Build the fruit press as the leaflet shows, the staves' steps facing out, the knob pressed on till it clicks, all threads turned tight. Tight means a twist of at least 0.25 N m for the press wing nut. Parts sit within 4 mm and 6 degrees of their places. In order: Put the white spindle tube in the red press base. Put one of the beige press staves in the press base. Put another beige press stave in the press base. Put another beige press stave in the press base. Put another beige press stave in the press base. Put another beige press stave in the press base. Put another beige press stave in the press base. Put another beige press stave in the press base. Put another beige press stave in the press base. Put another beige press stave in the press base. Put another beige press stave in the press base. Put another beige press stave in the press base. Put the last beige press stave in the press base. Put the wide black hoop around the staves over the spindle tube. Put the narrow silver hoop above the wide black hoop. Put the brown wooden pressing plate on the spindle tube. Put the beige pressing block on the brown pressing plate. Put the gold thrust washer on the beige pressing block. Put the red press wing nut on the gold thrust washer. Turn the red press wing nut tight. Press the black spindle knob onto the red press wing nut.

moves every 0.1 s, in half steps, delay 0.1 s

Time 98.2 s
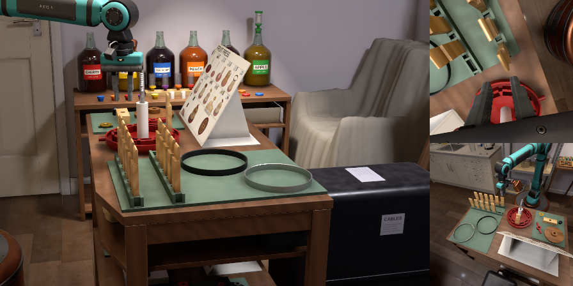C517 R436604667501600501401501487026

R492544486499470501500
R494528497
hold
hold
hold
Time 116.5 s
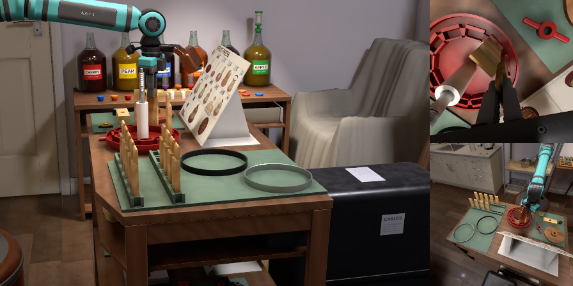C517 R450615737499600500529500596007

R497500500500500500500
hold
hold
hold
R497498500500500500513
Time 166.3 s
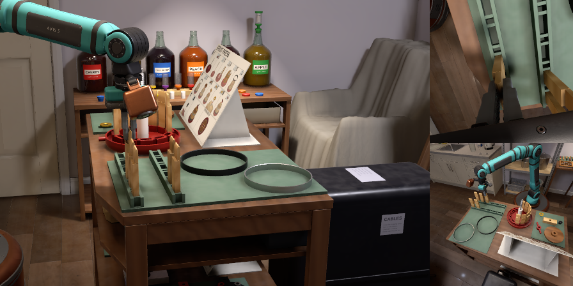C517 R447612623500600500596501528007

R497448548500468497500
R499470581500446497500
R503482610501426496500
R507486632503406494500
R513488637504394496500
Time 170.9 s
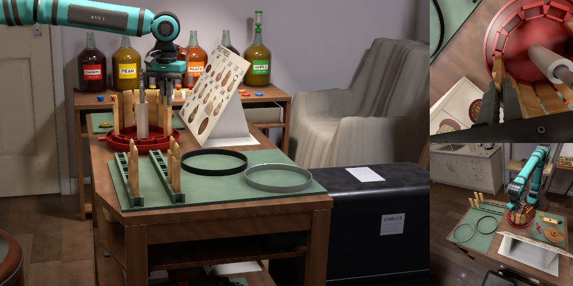C517 R463614712500600500404500529007

hold
hold
hold
R497500500500500500513
hold
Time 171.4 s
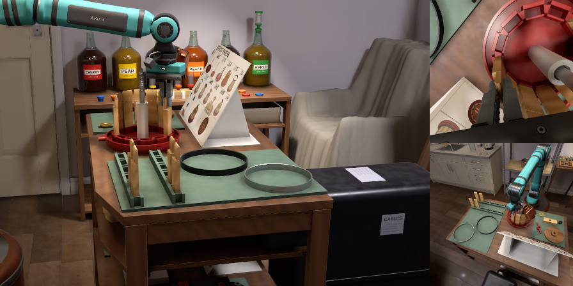C517 R463615712500600500404500529011

hold
hold
R497492503
R497474503
R499452501
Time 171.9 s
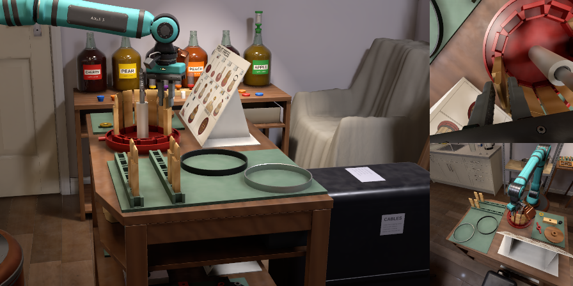C517 R463615712500600500404500529020

R499430499
R499422493500498500500
R500430475500496500500
R503446449500492500500
R508468415500490500500
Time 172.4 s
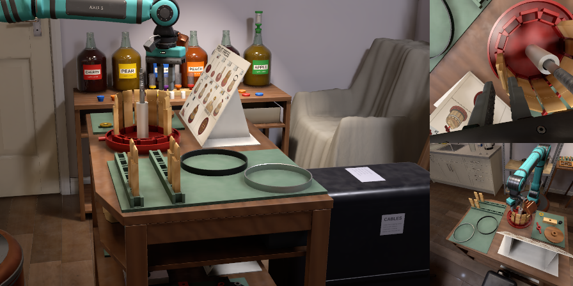C517 R464601708500600500404500527020

R511486387500484500506
R514496367500480500500
R514500356499478499500
R514500353499476499500
R514498353497474500500
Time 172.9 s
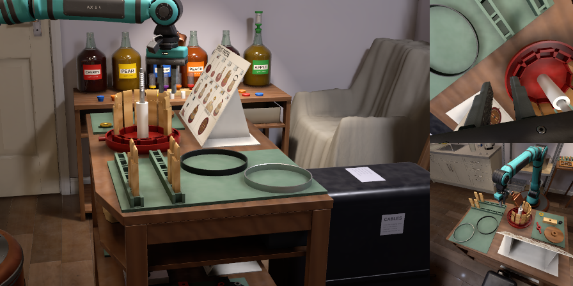C517 R467600681501600501401501513026

R515498354499472501500
R515500354499472501500
R515500354499472499500
R515500354499472499500
R515498354497474500500
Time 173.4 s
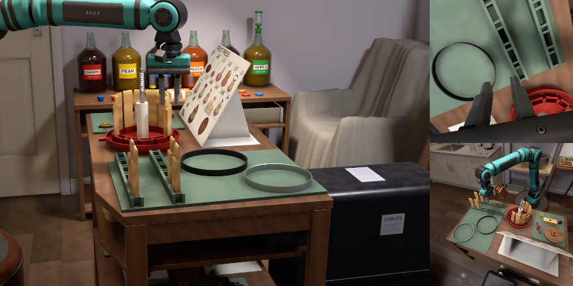C517 R471600650501600501400501492026

R515500354497476500500
R514500359497478500500
R513506371497482500500
R510520400499486501500
R506536432499490501500
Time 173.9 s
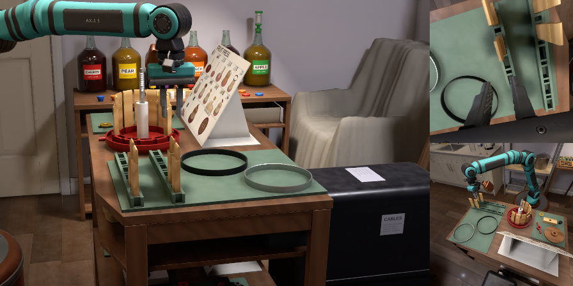C517 R474602621500600500403500476026

R501546465
R499542484
R499528496499498499500
hold
hold
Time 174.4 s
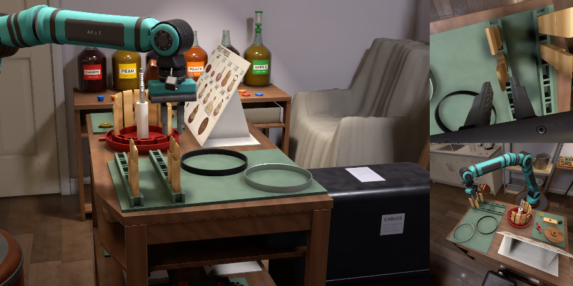C517 R475610616500600500404500473026

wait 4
R497496503
hold
hold
hold
R496498501
R496508501
R497522500
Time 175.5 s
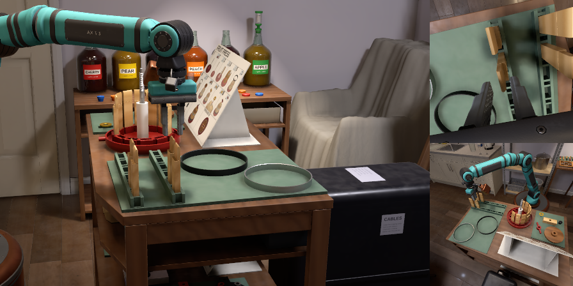C517 R474610616500600500404500473026

R497534500
R497540500
R497536500
R496528501503500500474
hold
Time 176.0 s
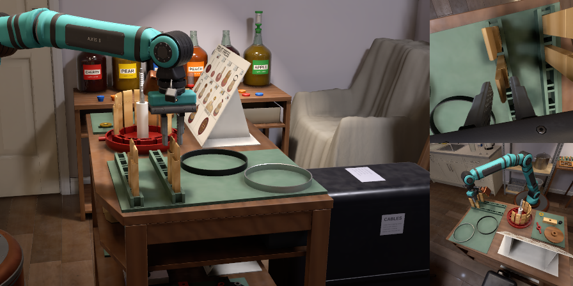C517 R474617616500600500404500473026

hold
R499500501
hold
hold
R499496501
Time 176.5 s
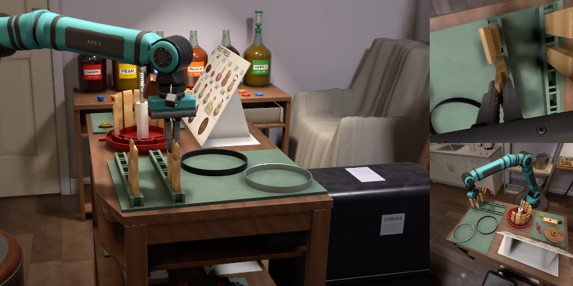C517 R474619616500600501404500473007

R499478501
R499456501
R494428503499500499500
R492414508499498499500
R483414525499496499500
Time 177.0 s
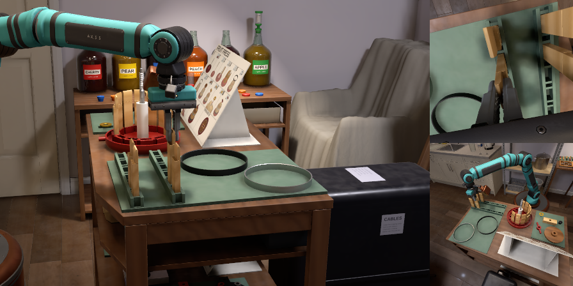C517 R474610616500600501404500473007

R473426547501492499500
R456448578503490497500
R441470602503486497500
R431486620503482497500
R428492629504480496500
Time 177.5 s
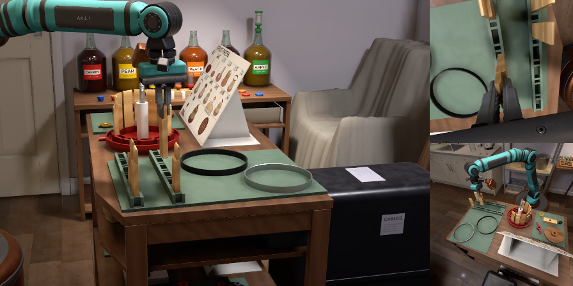C517 R465600633502600502406502465007

R428494629504478496500
R427494630507478496500
R427494630507476496500
R425494629507476496500
R427494630506476497500
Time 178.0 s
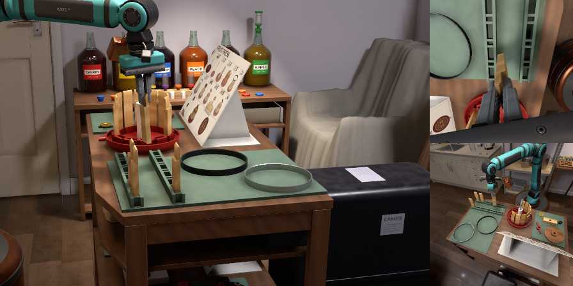C517 R450599660505600506414507450007

R427494630506478497500
R427494630506478497500
R425494629506480497500
R429496624506482497500
R435500616504484499500
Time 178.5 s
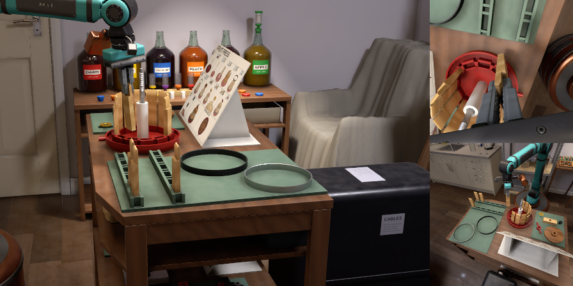C517 R435599688506599510423511437007

R448516592504488499500
R462532564503490500500
R479544535
R490544516
R496532504
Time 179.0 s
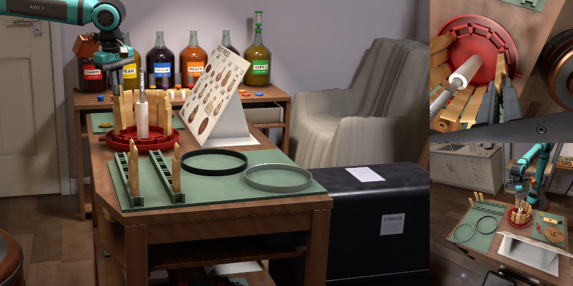C517 R428606701505599512427512432007

hold
hold
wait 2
R499500501
R499504501503500500500
R499508501
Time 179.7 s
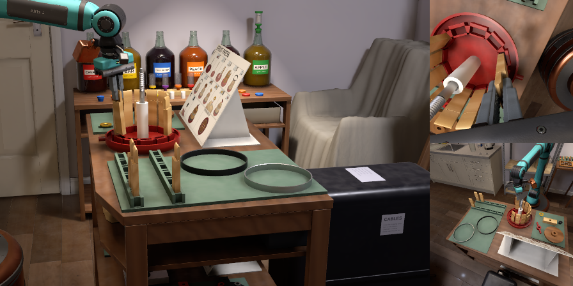C517 R428608701505599512427512432007

R499508501
R499506499
R497502497
R497500494
R497498494
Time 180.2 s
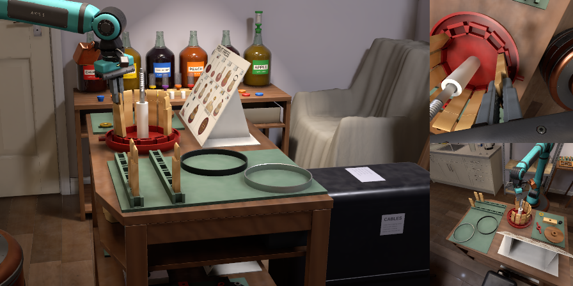C517 R428610701505599513427513432007

R499500496499500501500
R500502503497500503500
R501504507494500503500
R501506510492500503500
R501508510492500503500
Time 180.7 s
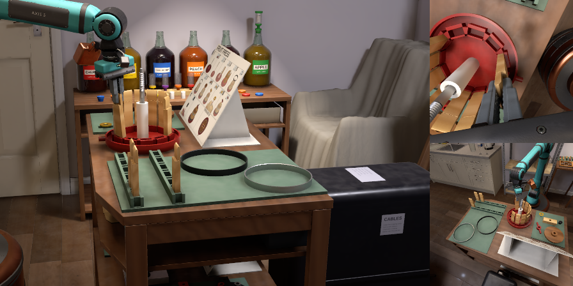C517 R428610701504599511427510432007

R501512510493500504500
R501514510493500504500
R499498499501500499500
hold
hold
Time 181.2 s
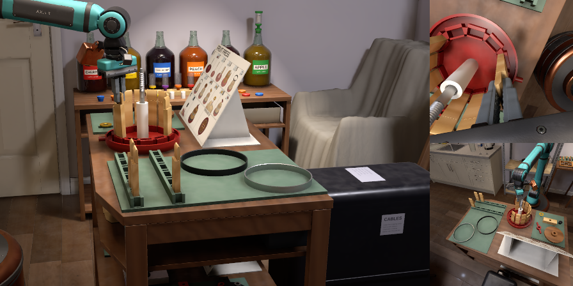C517 R429610702502600507427506432007

R496498499
hold
hold
R496496499
R494494497504500499500
R493490496507500499500
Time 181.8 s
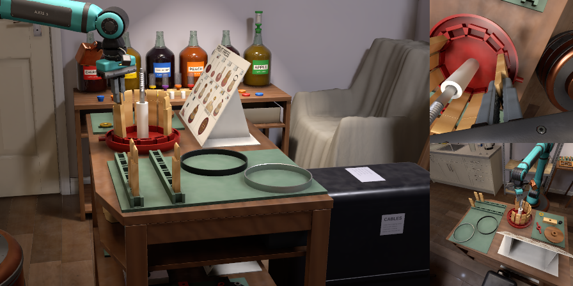C517 R429610702503600508427508432007

R493488496508498497500
R494492497507498499500
hold
R499502501
R499504501
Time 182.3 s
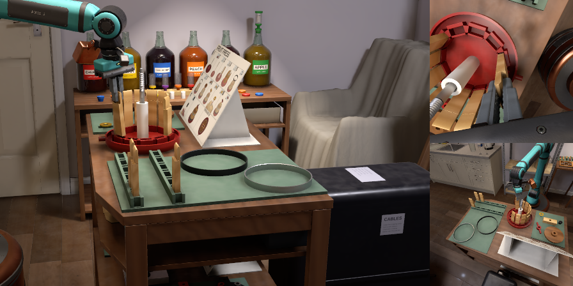C517 R428609701504599513428512432007

R497504500
R496500496
R497498494
R497498494
R500502500497500500500
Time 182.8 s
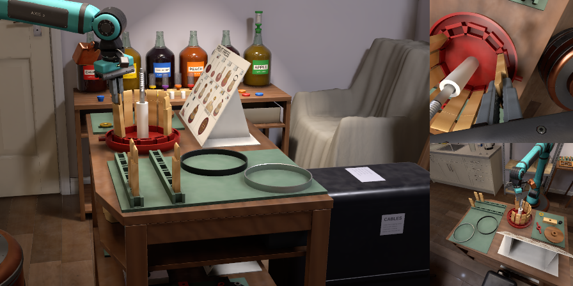C517 R428610700504599513428512432007

R501504504494502503500
R501504510492502503500
R501508510492500503500
R501510510493500501500
R501512510494500503500
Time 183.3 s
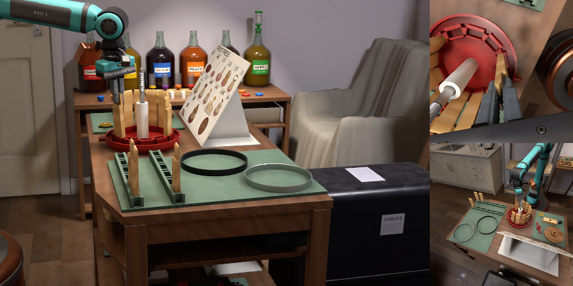C517 R428610701503600508427507432007

R497498497500500500500
R497500494
hold
hold
hold
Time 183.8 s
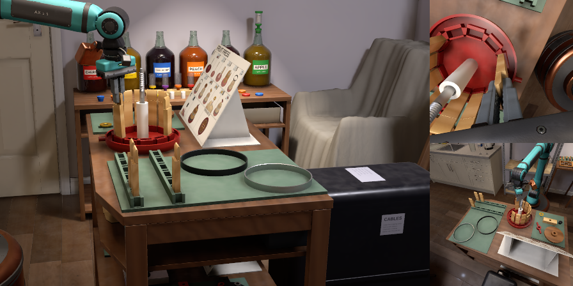C517 R428610701502600508427507432007

hold
R496500499
R494496497500500500500
R493492496504500499500
R494490497507500499500
R496494499
R497500500
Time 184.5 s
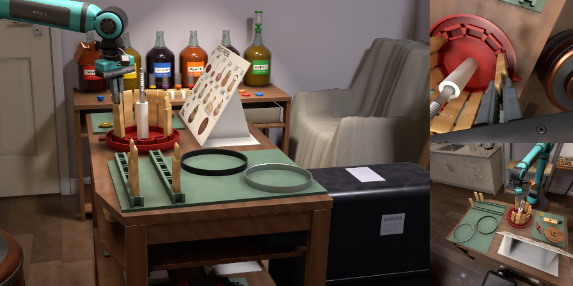C517 R428609701503599511427510432007

R497504500
R497504500
R497502497
hold
R497500494
